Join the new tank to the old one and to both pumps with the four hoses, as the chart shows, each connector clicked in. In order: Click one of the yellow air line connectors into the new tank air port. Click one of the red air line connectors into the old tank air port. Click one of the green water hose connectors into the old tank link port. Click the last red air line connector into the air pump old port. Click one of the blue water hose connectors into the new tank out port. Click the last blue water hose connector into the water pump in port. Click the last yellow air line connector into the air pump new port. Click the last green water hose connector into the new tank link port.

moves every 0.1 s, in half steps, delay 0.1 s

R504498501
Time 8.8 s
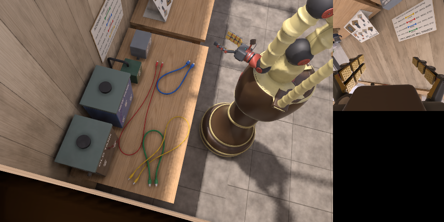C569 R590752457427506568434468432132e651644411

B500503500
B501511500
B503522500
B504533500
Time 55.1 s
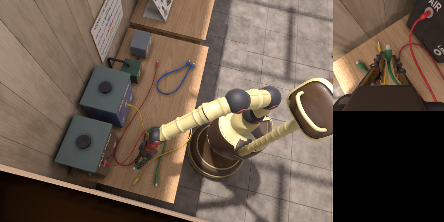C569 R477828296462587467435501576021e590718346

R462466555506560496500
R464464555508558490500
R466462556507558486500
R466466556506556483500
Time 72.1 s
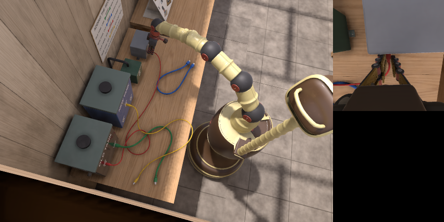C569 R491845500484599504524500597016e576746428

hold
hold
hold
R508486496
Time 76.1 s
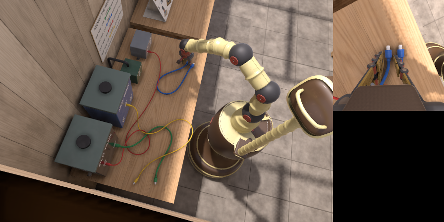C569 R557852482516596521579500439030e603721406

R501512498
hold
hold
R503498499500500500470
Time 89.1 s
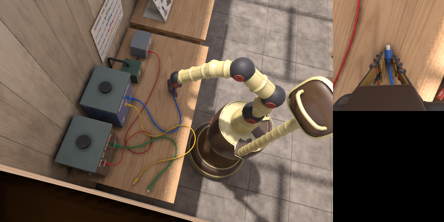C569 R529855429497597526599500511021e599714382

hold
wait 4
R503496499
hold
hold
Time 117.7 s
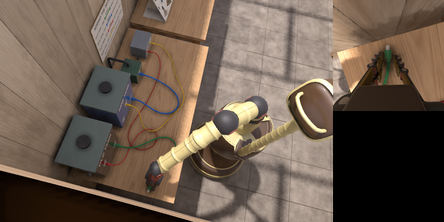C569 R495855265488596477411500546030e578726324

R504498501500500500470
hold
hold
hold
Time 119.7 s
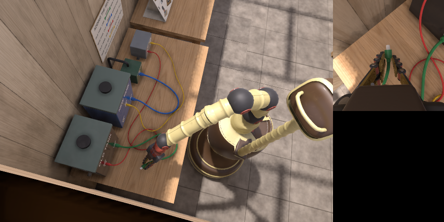C569 R487837297463589472442501581021e591712343

R473484628501546504500
R472480630503546499500
R475478629505546493500
R475476629505546487500
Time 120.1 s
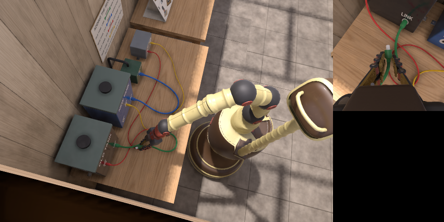C569 R481833324454588485471501596021e593708351

R474474631506546483500
R473478628504546482500
R470496610504542482500
R470520587501538484500
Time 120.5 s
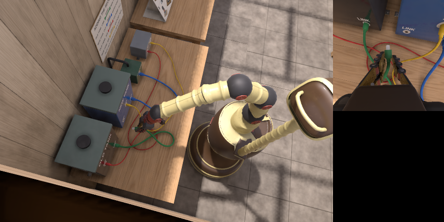C569 R475830350463593500503502600021e590707357

R469548553501528485500
R471562528501520490500
R480556510502512494500
R488538504501508496500
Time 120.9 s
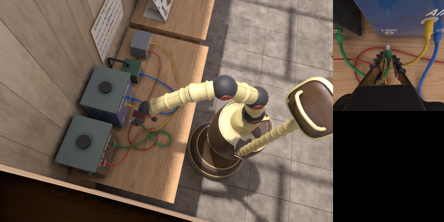C569 R469840360473596506522500598021e577715360

R495518502
R499510502498502499500
hold
hold
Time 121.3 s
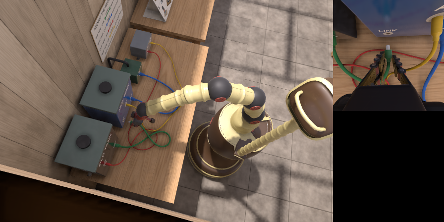C569 R467845361475597506525500597021e572719360

hold
hold
hold
R502496501
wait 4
R487496506
R473496512501502498500
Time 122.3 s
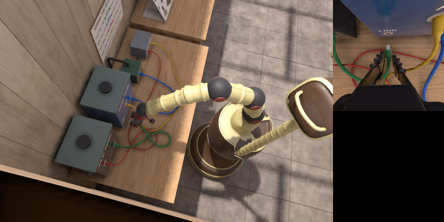C569 R467845361475597506525500597021e572719360

R466496514
R469496510
R476494509
R480494508
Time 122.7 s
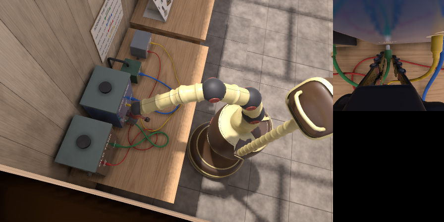C569 R460845363476597507526500597021e567723361

R480492508501500504500
R477494507
R472494507502500507500
R472492507
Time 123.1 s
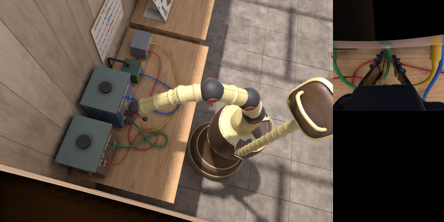C569 R457845364476597507526500597021e565725361

R474492508
hold
hold
R495494502501500504500
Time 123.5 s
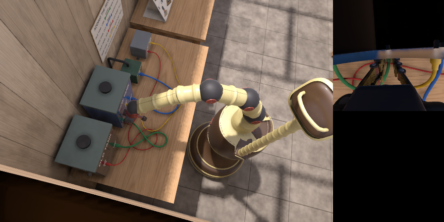C569 R456845364476597507525499597021e563727361

R507496498499500502500
R509496499
R509496499
hold
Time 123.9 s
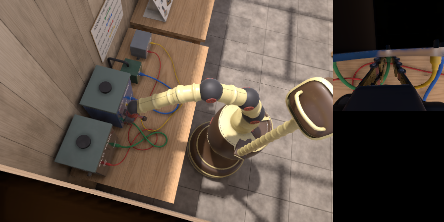C569 R456845364476597506525500597021e564726361

hold
Re482498498
hold
hold
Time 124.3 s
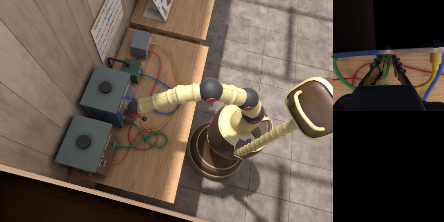C569 R456845364475597507525500597021e565725361

hold
R504496501500500500500
hold
hold
hold
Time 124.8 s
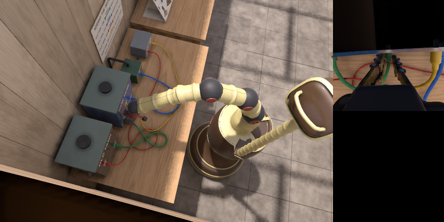C569 R456845364475597507525500597021e564725361

R502496501
hold
hold
hold
R502496501500500500510
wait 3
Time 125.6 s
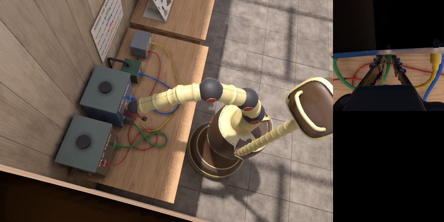C569 R456845364475597507525500597024e564725361

hold
R504496501
R506492500
R520474496499500502500
R535452491501500504500
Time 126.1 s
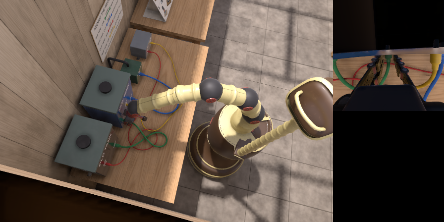C569 R456845364475597507525500597031e564725361

R551424486501500509500
R563408484502500511540
R571400484504500514500
R576400482505500516500
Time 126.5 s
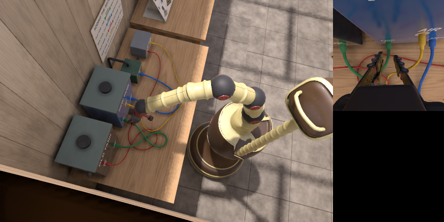C569 R465832361470595508525500597031e578713360

R579402481505500516500
R581404479505500516500
R576410482505500516500
R567420485506502515500
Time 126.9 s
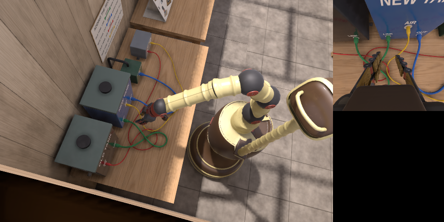C569 R481812357457590511525500597047e603699359

R551440488503502510500
R532460492502500507500
R516482497
R506492500
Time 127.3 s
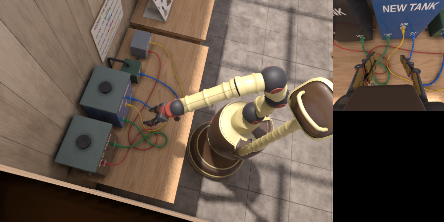C569 R492799355449585513525500597071e620694359

hold
hold
hold
hold
